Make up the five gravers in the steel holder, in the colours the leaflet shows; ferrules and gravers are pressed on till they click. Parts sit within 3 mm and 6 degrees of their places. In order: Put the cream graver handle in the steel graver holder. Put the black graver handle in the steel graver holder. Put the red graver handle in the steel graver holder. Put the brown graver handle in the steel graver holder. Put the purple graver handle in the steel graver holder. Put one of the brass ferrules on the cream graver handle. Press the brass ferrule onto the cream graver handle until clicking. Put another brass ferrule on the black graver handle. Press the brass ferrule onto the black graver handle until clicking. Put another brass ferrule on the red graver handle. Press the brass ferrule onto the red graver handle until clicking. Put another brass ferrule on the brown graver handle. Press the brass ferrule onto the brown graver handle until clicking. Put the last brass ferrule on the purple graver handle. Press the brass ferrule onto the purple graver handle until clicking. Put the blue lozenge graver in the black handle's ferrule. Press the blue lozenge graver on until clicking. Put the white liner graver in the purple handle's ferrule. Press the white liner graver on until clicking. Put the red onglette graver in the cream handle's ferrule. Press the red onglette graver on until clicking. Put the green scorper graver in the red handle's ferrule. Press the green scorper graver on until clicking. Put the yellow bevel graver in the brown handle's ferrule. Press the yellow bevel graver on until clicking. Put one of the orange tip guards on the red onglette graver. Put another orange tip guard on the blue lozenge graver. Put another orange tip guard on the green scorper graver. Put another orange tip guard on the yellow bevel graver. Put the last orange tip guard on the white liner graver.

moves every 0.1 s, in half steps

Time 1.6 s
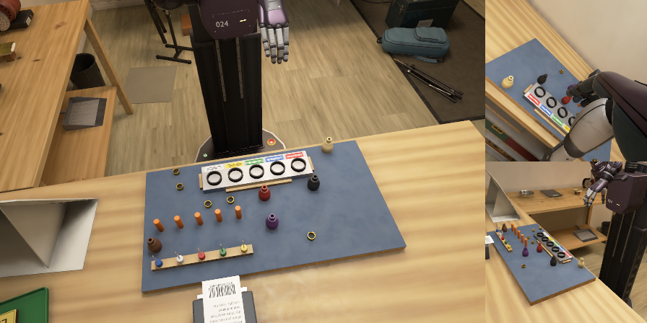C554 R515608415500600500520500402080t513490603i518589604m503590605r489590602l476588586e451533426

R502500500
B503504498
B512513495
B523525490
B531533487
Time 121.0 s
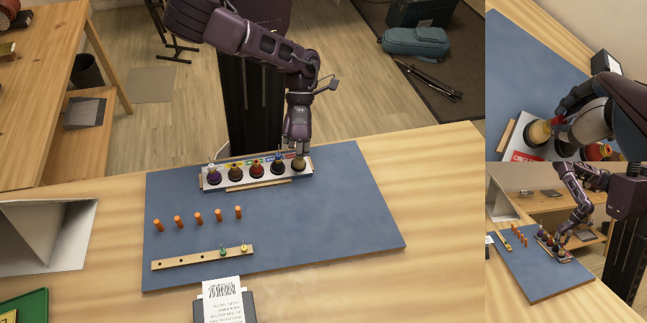C554 R528650369500600498490498401008t513529605i520551605m506549605r492535548l482534543e474569386

hold
R502502502
R502506502
R500508502
R500506502
hold
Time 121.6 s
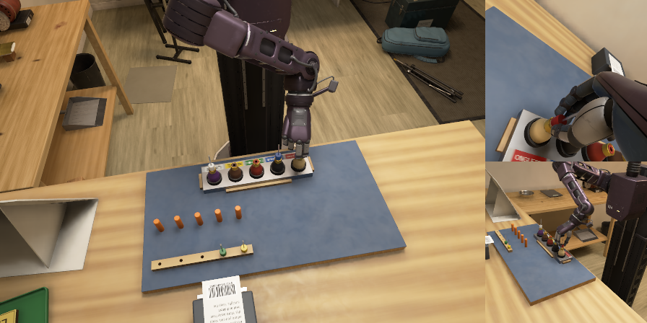C554 R528651369500600497490497401008t513529605i520551605m506549605r492535548l482534543e474570386

hold
hold
R502498502t500505499i500498499m500497499
R502496502t501500500i500499500m500499500
Rt500498500i500502500m500502500
R502494502t500497500i500504500m500504500
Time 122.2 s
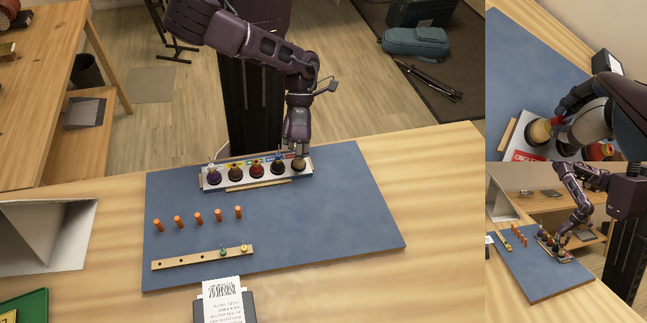C554 R528651369500600498490497401010t513527605i520551605m506550606r492535548l482534543e474570386

R502484500
R502476500t500498500i500501500e499478508
R500482502i500499500r500498502l500499502
Rr500499505l500499504
hold
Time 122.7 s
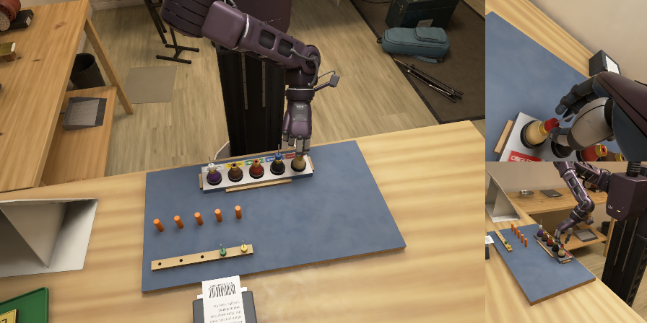C554 R528647369500600497490497401015t513525605i520553605m506553606r492534550l482533545e474567387

Rt500500499r500500503
Rt500507499i500496500m500494499r500500504l501499503
Rt500506500
Ri500496500m500494500
Rt500504500i500495500m500495500
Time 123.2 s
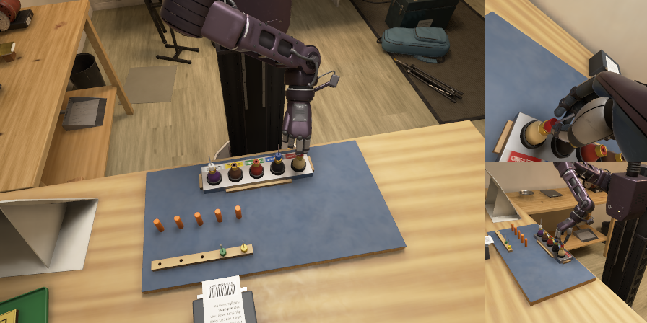C554 R528647369500600497490497401005t513530605i520549605m506547605r492534555l482532550e474567387

Rt499505500m500495500
Rt499505500i500495500m499496500
Ri500496500m499499500
Rt500502499i499498499m500498499r500500499l500501500
Rt500502499
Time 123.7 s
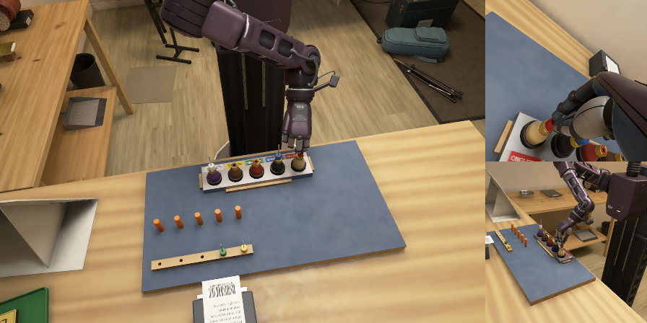C554 R528647369500600497490497401000t512535605i520543605m505543605r492534555l482532550e474567387

R502500500
R502502500i500500501l500500499
R502506502
R502510502i500499500
R502512502
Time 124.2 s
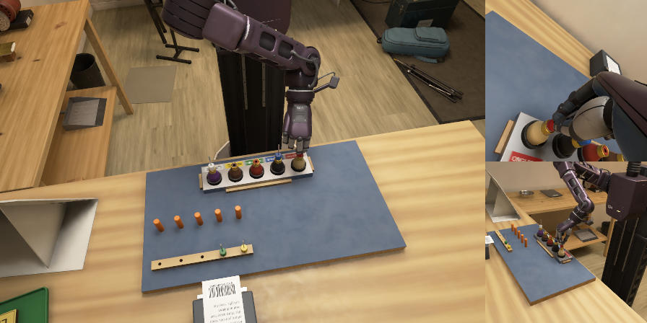C554 R528648369500600497490497401000t513535604i519543605m506542605r492534554l482533549e474568387

R502518502m500498500
R500522502
R500524502
hold
hold
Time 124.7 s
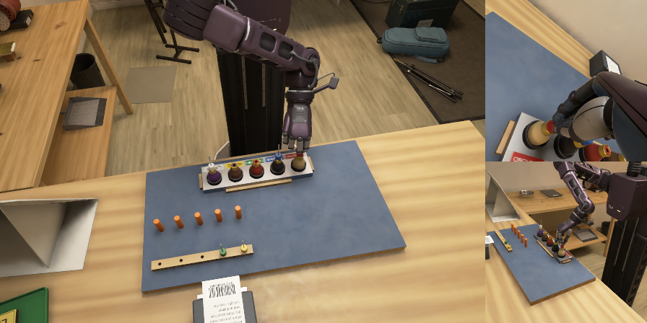C554 R528649369500600496490496401000t512534605i519541604m506540604r492534554l482533549e474569386

R500510502t501502499i501503501m500502501
R500500502t500494500i501510502m500510502l500500501
R500494500t500486500i502515501m501517501r500500501
R500488500t500484500i502517501m501516500l500500501
R502478502i500513500m499516500
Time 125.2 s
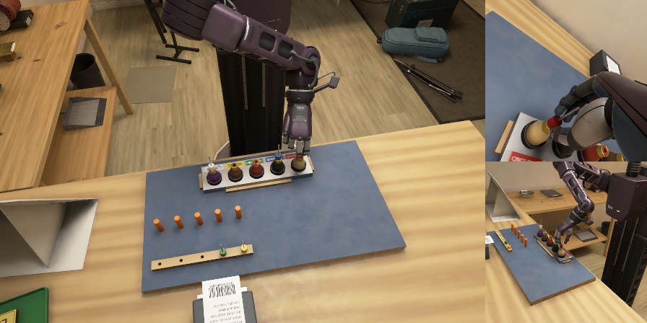C554 R528648368500600497490497401019t512523605i521555605m506554605r492534555l482533550e473568387

R502468502m499508500e496474509
R502450502e500448522
R496436497e493438529
R476442473m500499500e464456520
R453462445e438484507
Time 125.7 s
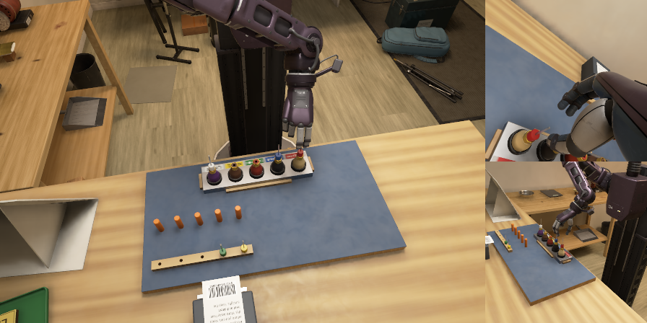C554 R526635366500600497490497401032t512518604i520562605m505562605r492534555l482533550e470557391

R436486426e428510495
R429502418e426526491
R431512419
R433516421
R435520421e445542490
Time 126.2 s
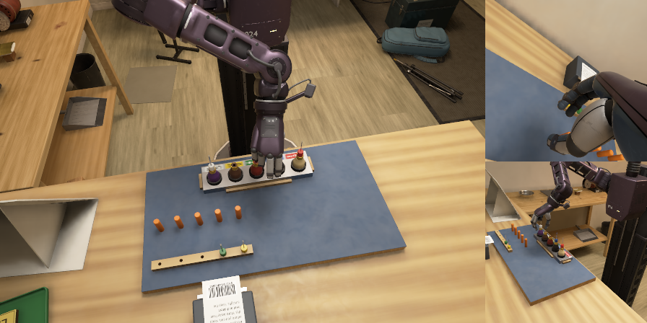C554 R508635345500600498490498401031t512517604i520562605m505561605r492534555l482533550e452562390

R433524421e445558488
R433526421e453556491
R433528423e467546494
R437532424e472548495
R440536426e479554494
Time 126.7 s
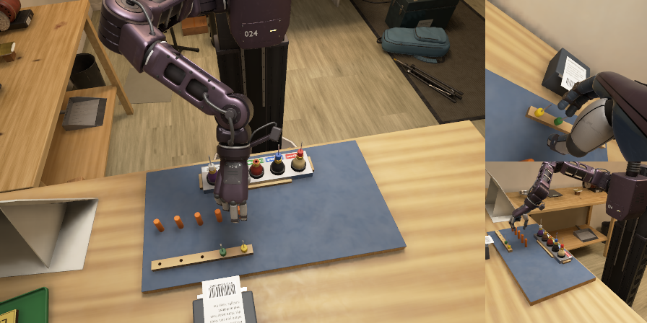C554 R490643324500600498490498401031t512517604i520562605m505561605r492534555l482533550e442576387

R446538437
R458536450
R475530469
R489524484498498500500
R497514495
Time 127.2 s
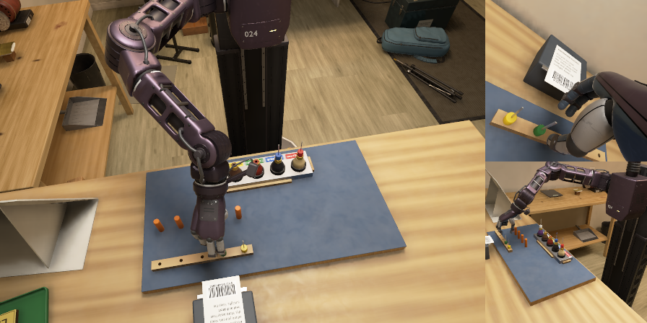C554 R480652312500600498490498400031t512517604i520562605m505561605r492534555l482533550e441586386

hold
hold
hold
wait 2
R504496503
hold
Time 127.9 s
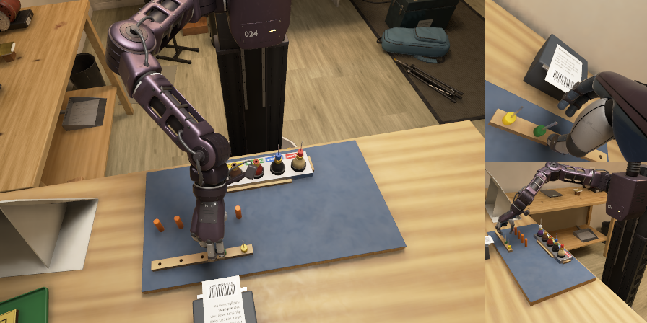C554 R480652312500600498491498400031t512517604i520562605m505561605r492534555l482533550e441586386

hold
hold
R500520500t500505500i500494500m500495500
R501542496
R501552496i500494500m500495500
R502548500t500504500i500494500m500495500
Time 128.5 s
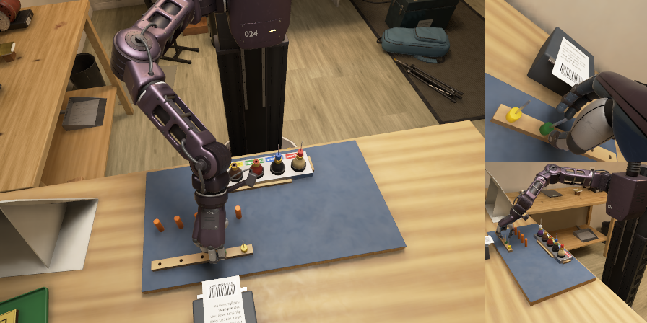C554 R480659311500600498491498400022t512522604i520556606m505556605r492534555l482533550e442590385

R503536505t500504500i500494500m500495500
R502522502i500494500m500495500
R502510502t500504500i500494500m500495500
Rt500504500i500494500m500495500
Rt500504500i500493500m500495500
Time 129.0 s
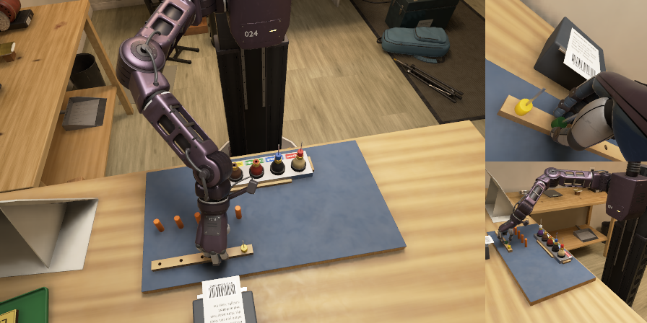C554 R480665311500600497491498400010t512526605i521548606m505550606r492534555l482533550e443594384

Rt500503499i499497499m500499499
Rt501507498i498496498m500497498r500500498l500500499
R502498502t501509497i498496497m500496497l501500498
R502488502r500500497
R501472504t501507498m500497499l501500498e498478502
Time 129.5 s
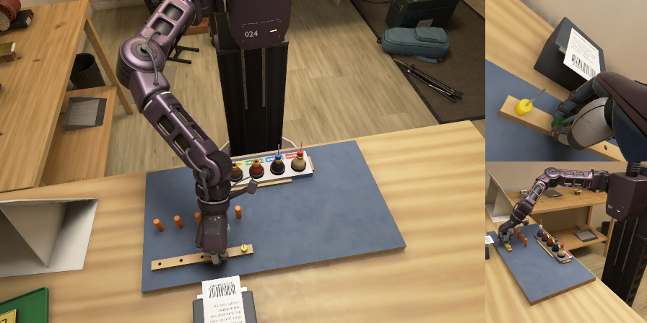C554 R480665311500600498491498400008t512527604i520547606m506549605r492534553l483533548e443594384

R505452515t501505498i499497498r500500498l500500498
R513440531r500500498l500500498
R524440557r500500498l500500498
R532446581t501507498r500500498
R536454594t501508498i499496498m499496498r499501498l500501498e476452518
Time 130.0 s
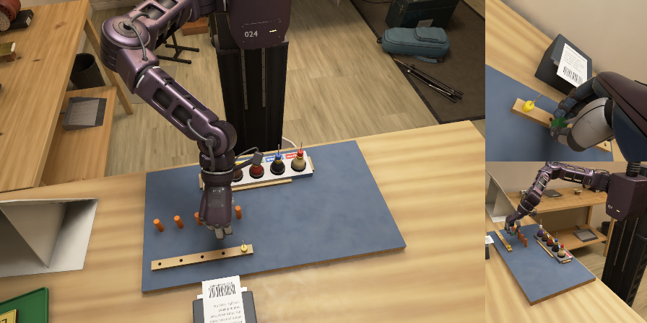C554 R484651322500600497491497400008t513527604i520547605m506549605r492534550l482533545e437583388

R537460598
R539466600t500508498r500501498
R541470601i499495499l500501499
R540476603
R541482601e524462502
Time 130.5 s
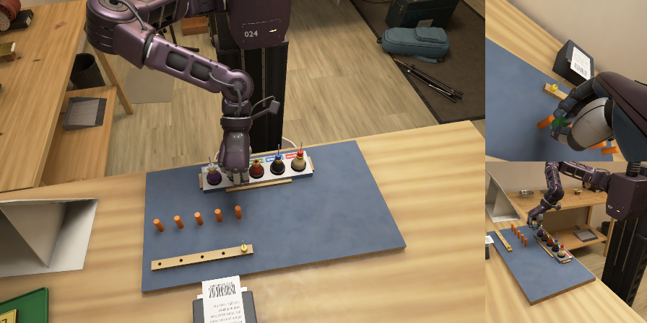C554 R494643348500600497491497401008t513527604i520547606m505549605r492535548l482535543e435575391

R537492590r499501499e536456500
R531502577e541462499
R521514553e535478496
R511518530e527492495
R506512513e513498496
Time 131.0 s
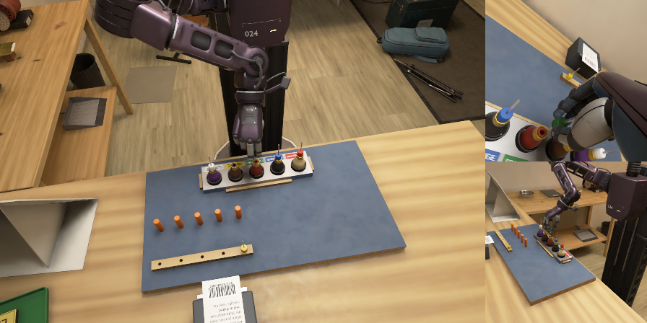C554 R500644364500600497490497401008t513527604i520547606m505549605r491536547l482535543e443567390

R503504505
R504500503
hold
hold
R502508500
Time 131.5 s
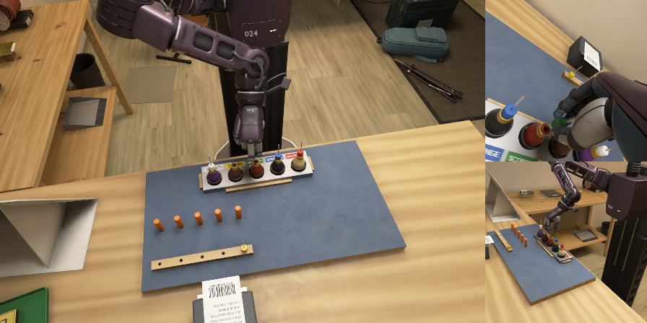C554 R500644365500600497491497400008t513527604i520547606m505549605r491536547l482535543e444567390

R502516498
R502520498
R502518500
R502514502
R502508502
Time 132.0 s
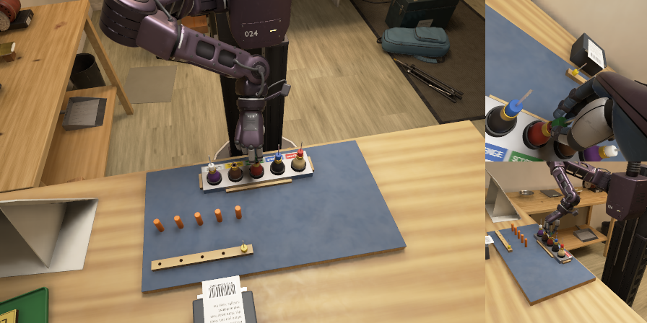C554 R501649364500600498491498400008t513527604i520547606m505549605r491536547l482535543e445570388

R502504502
hold
hold
R502504502
R502506502t499507498
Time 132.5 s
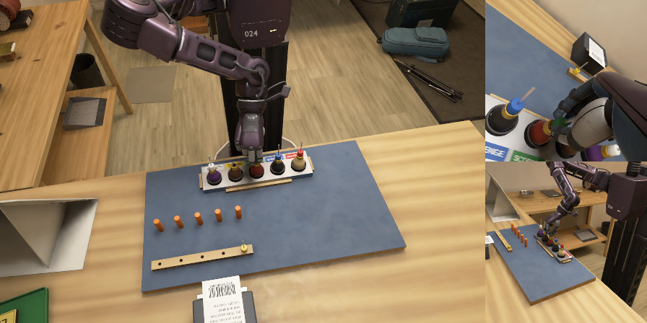C554 R501650365500600498491498400008t513527604i520547606m505549605r491536547l482535543e445571388

R502506500
R502504500
R502502502
hold
hold
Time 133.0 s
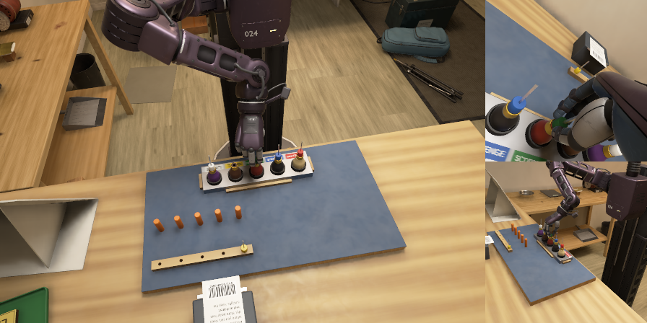C554 R501651364500600497491497400008t511527604i520547606m505549605r491536547l482535543e445572388

hold
Rt500504499i500498499m500498499
R502496502t501500500i500499500m500499500
Rt500498500i500502500m500502500
R502492502t500498500i500503500m500503500
R500484502m500502500
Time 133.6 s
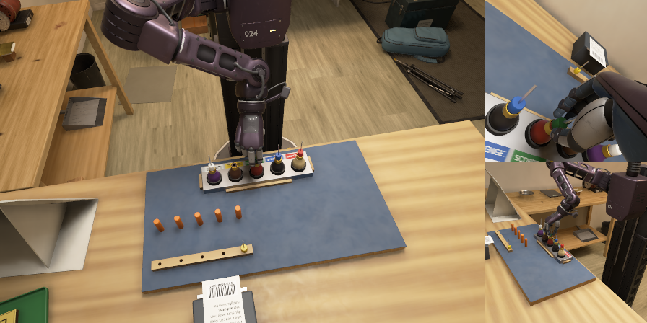C554 R501650364500600498491498400012t512525604i520549606m505551605r491536547l482535543e445572388

R499476504i500501500
R499482504t500501500i500504500m500501500r500499502l500499502
Rr500499503l500499503
Rt501501500
Rr500499505l501498503
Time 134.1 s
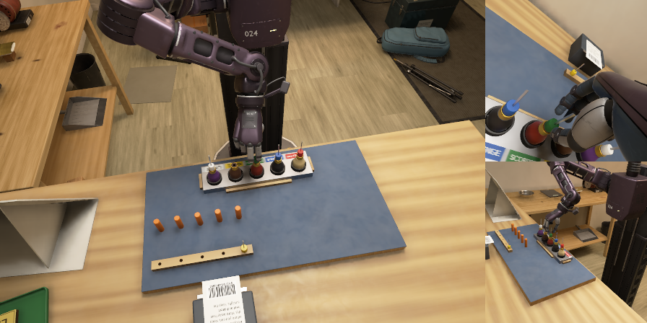C554 R500647365500600498491498400014t512526604i520553606m505552605r491535550l482534546e443570389

Rm501501500l501498503
Rr500500504
Rt500504501i499494500m500495500r500500503l500501502
R504500503m500495500
Rt500504500i500494500m500495500r500500501
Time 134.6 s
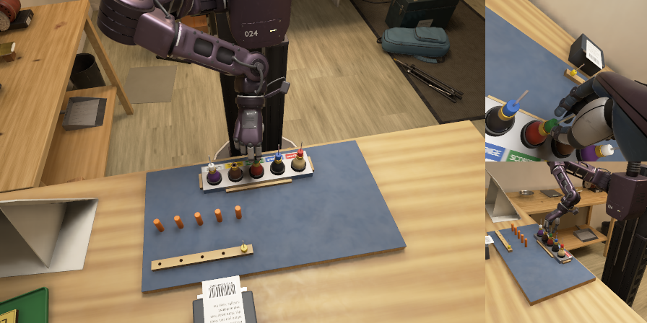C554 R500647365500600498491498400008t512528605i520549606m505549605r491534556l482533549e444570389

Rt500506500i500494500m500495500
Rt500506500i500494500m500495500
Rt500505500m500495500
Rt500502499i500496499m500499499
Rt500503499m500498499r500500499
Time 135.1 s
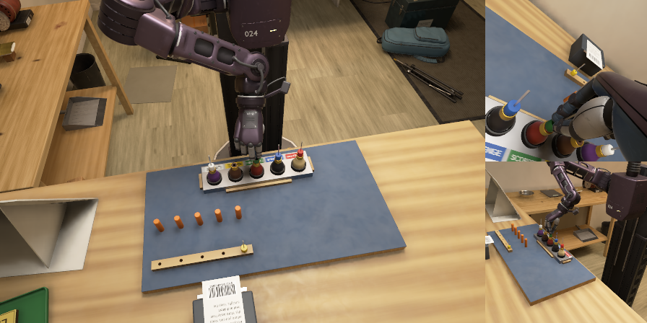C554 R500647365500600498491498400000t512534605i520542606m505544605r491534556l482533550e444570389

R502500502
R502502502r500500499l500500499
R502504502m500499500r500500499
R502506502e506498499
R502510502l501500500
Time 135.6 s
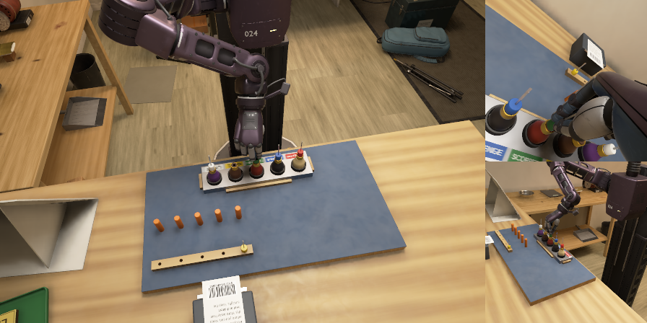C554 R500648365500600497491497400000t512535605i520542605m505543605r491534554l482533549e444570388

R502514502
R500520502i499498499
R500522502
R500522502
hold
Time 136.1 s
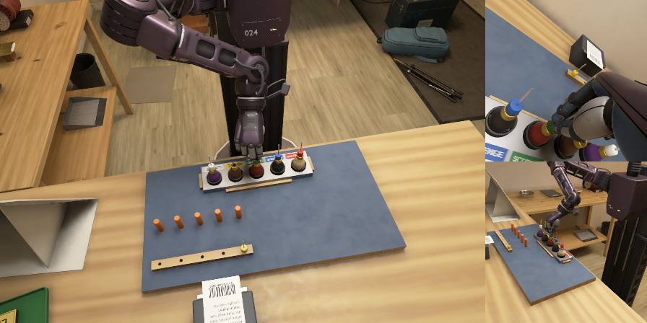C554 R501649365501600496491496401000t512534605i520541605m505542604r491534554l482533549e445570388

hold
R499512504i500499500
R499500504t501498500i501504501m500505501
R500494502t501489500i501513501m500513501r500500501l500500501
R500488500t501484500i500518501m500518501
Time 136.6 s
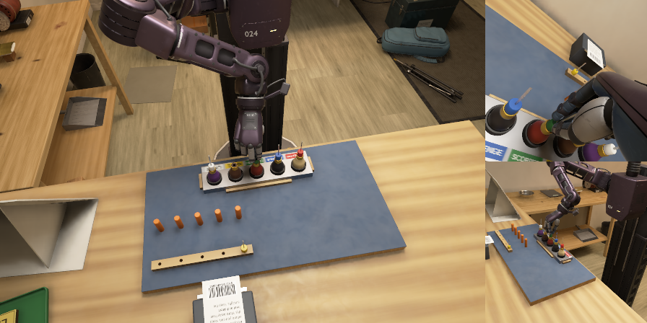C554 R500648365500600497491497400007t513529605i521548607m505550605r491534555l482533549e444570389

R502476502t500486500i500517499m500515500
R504466503i499510499
R504448503e493464519
R501436494t500498500e488456524
R495446462e482472519
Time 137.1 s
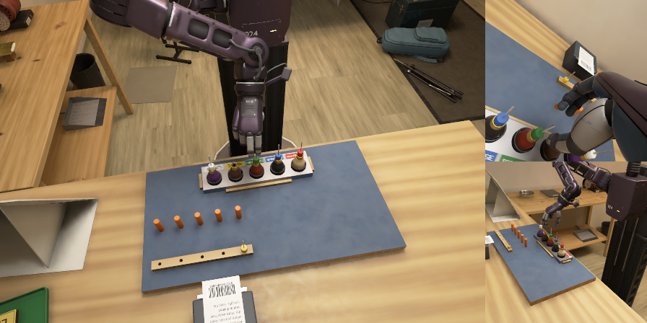C554 R500636364500600497491497400031t512518605i520561605m505562605r491534555l482533550e442563392

R489466425500498500500e482494509
R484494399500496500500e488516498
R485514394e496530487
R484526396498496500500e498554477
R484534398e505560474
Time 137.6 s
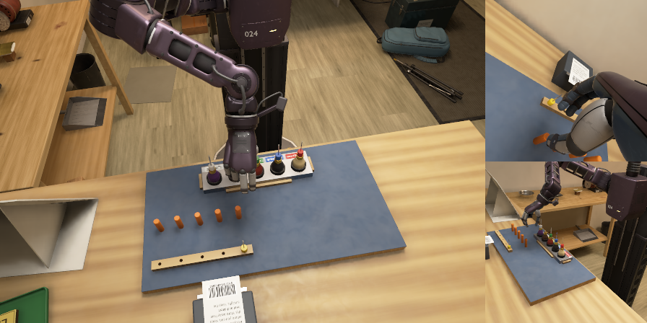C554 R496637337500600498494498400031t512517605i520561605m505562605r491534555l482533550e440568391

R484542399498496502500
R485546404
R488548419498496500500
R491548437
R495540460498496500500
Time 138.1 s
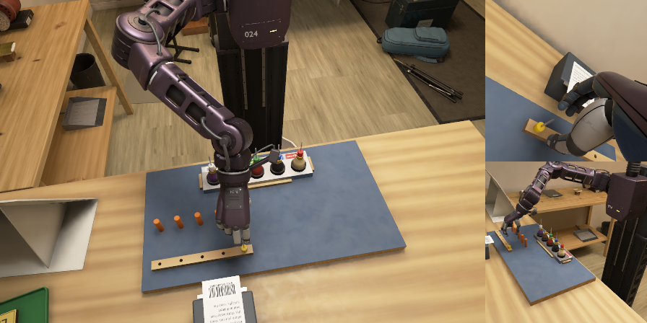C554 R492649316500600498496498400032t512517605i520561605m505562605r491534555l482533550e446582385

R497532481
R501518494
hold
hold
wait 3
R500500502
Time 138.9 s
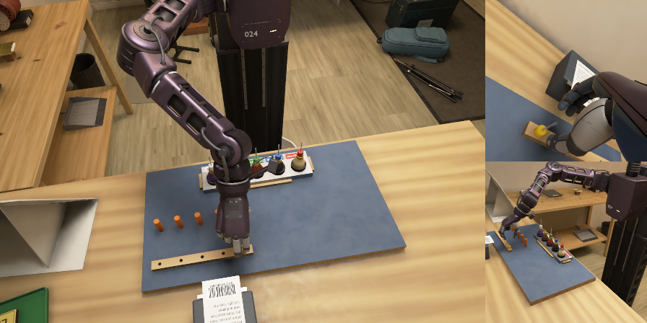C554 R492652314500600498497498400032t512517605i520561605m505562605r491534555l482533550e447585384

hold
hold
hold
R502520500t500506500i500494500m500495500
R501542496e513522494
R501552496t500506500i500494500m500495500
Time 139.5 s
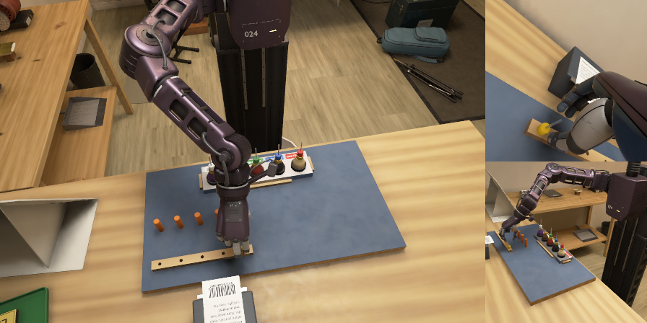C554 R491657313500600498497498400024t513521605i520557606m505558605r491534555l482533550e448588383

R502548500t500505500i500494500m500495500
R502536502t500505500i500494500m500495500
R500524502t500505500i500494500m500495500
R502510502t500506500i500494500m500495500
Rt500501500i500499500m500495500
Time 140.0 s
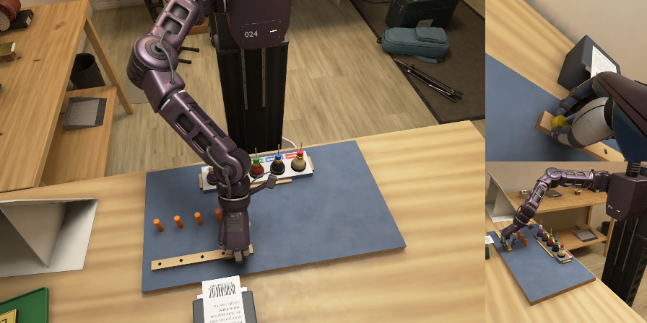C554 R491665313500600498497498400010t512527605i520550606m505551605r491534555l482533550e450593383

Ri500499499m500495500
Rt500504499i500495499m500499500
Rt501510497i499493498m500498498r500500499l500500499
R502498502t501511497r500500497l500500498
R502488502e491502503
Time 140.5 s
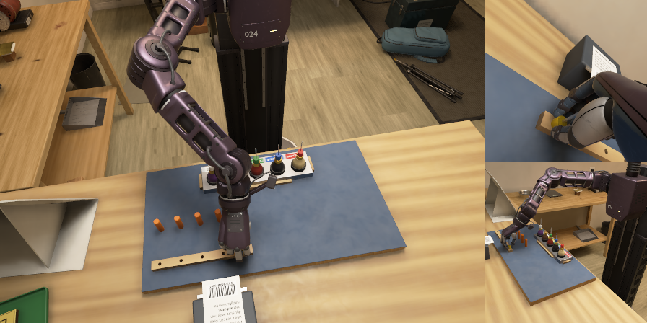C554 R491665313500600498497498400008t512528605i521548606m506549605r492534554l482533549e450593383

R501474504l501500498e485498503
R500456512m500497499r500500498l501500498e479480506
R500444524e474462510
R497442550
R493446574r500501498l500501499
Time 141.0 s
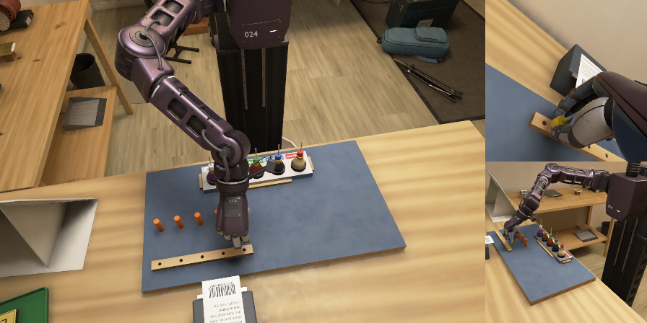C554 R491655318500600497497497400008t512528605i521548606m506549605r492534551l482533546e443587385

R493450586t502510497i499494498m499496498l500501498
R492458592t502511497i498493498r500501498
R493464594t503512497r500501498l500500498e457466527
R493468596l500501498e461468527
R492476598r500501498e461476527
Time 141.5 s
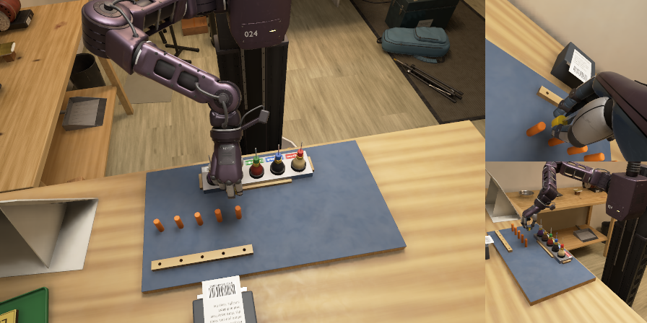C554 R488644342500600497497497400007t512529605i520549606m505549605r492535548l482534544e430577392

R493484596e469476525
R493492586e478480520
R495502572e483492513
R497514550
R499518526
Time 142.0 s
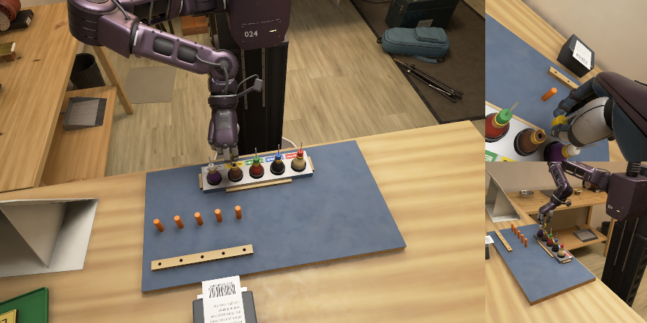C554 R486643362500600497497497400007t513529605i520549606m505549605r492536547l482535543e424574397

Rt501509497m500497499
R501504504t501508497r500500501l500500501
Rl500499501
Ri499494498
R504502503m500498499r500500501l501499501
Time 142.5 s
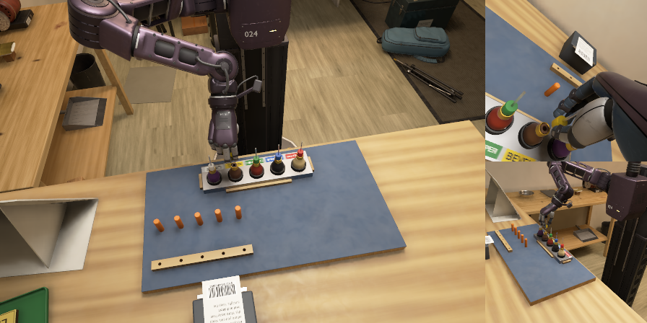C554 R486645363500600498497498400008t512528605i520548606m505549605r492536548l482534544e424575396

R504508501
R504516501
R504518501
R502518500
R502514502
